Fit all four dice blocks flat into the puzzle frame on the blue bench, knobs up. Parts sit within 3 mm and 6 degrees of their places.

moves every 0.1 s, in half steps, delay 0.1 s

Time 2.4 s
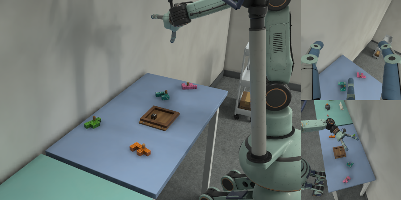C529 R523607621490538592594535496142t500418647i571541647m429541647e613560550

hold
B500501500
B499505500
B497510500
B496514500
B494518500
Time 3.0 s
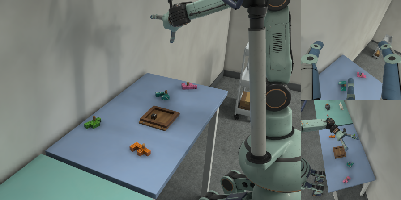C529 R522607620489539592594535496142t500418647i571541647m429541647e612560548

B493523499
B493527499
B492530500
B491532500
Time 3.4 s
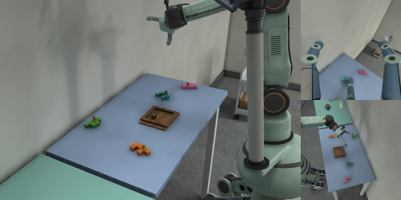C529 R518607611490538592594535496142t500418647i571541647m429541647e607560539

B490533499
B490535499
B490537500
B490537500
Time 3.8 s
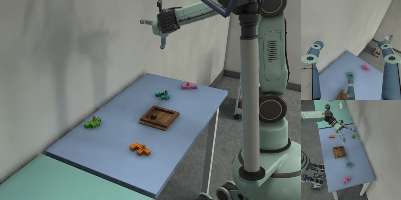C529 R510607597490538592594535496142t500418647i571541647m429541647e600560526

B489536499
B490535499
B490534499
B491532500
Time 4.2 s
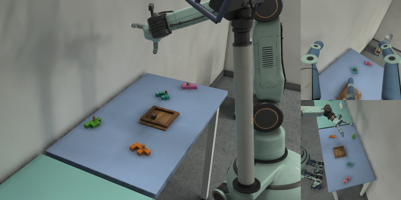C529 R502607583490538592594535496142t500418647i571541647m429541647e591560511

B492529500
B493525500
B493522499
B495518499
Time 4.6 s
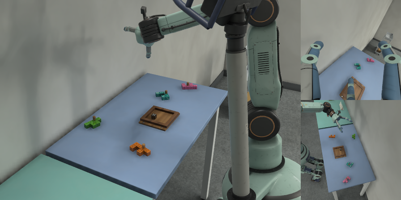C529 R495607571490538592594535496142t500418647i571541647m429541647e584560499

B496514500
B497510500
hold
hold
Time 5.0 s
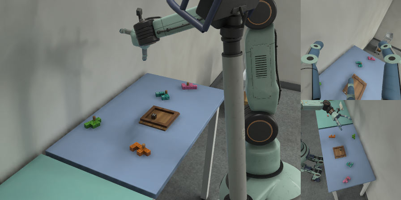C529 R492607565490538592594535495142t500418647i571541647m429541647e581560494

hold
hold
hold
R493514499494504512500t500507500i494497500m506497500
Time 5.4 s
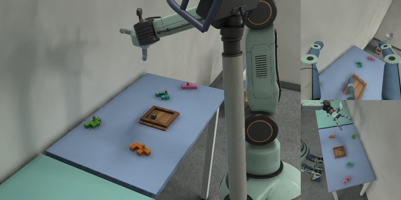C529 R492607566490538592594535495142t500418647i571541647m429541647e581560493

R486532498487510524500t500512500i490494500m510494500
R478548495479516535500t500511500i490494500m510494500
R471558494473520544500t500509499i491495499m509495499
R468564493470524548500t500506500i491495500m509495500
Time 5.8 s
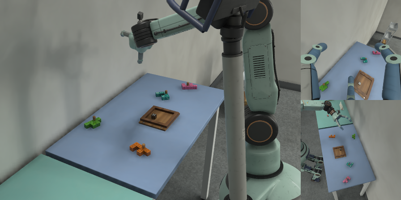C529 R489613565490545589586549485126t500429647i562536647m438536647e578561494

R469564491468528549500t500505500i490495500m510495500
R468564489469532551500t500505500i490494500m510494500
R470562488469534551500t500507500i490494500m510494500
R470560488468534549500t500508500i490494500m510494500
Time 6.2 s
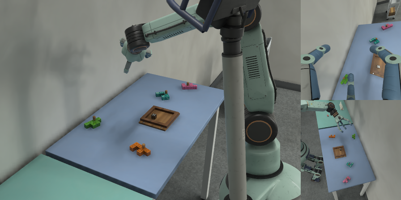C529 R482628563488560579556569455105t500436647i551530647m449530647e570563496

R470556488469536546500t500508500i490494500m510494500
R470556488468538544500t500508500i490494500m510494500
R469554486468540544500t500508500i490494500m510494500
R469550486469542542500t500509500i489494500m511494500
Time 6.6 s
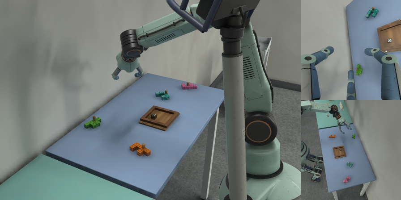C529 R475641559485573567514568428081t500445647i540523647m460523647e564565498

R469550486469544542500t500510500i489494500m511494500
R468548489471546541500t500512500i490494500m510494500
R468546489468548540500t500512500i495497500m505497500
R468544489467548538500t500512500i496498500m504498500
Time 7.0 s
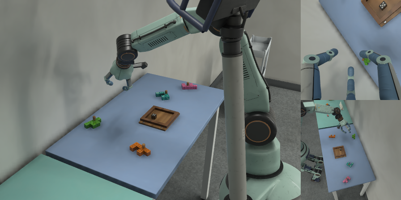C529 R468653556481582555468547418055t500457647i527516647m472516647e557568500

R469542491469548537500t500509500i499499500m501499500
R470540492470550534500t500508498i488493496m512493496
R470540492469550533500t500505500i499499500m501499500
R468538493469552533500t500507498i491495497m509495497
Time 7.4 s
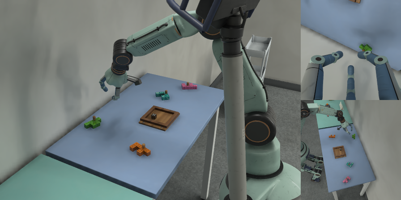C529 R461662554476587543429514431039t500470647i523513646m477513646e552571503

R469536495469552533500t500501501i505503502m495503502
R470534497469552533500i504502501m496502501
R468532498468554531500
R469530500467554529500
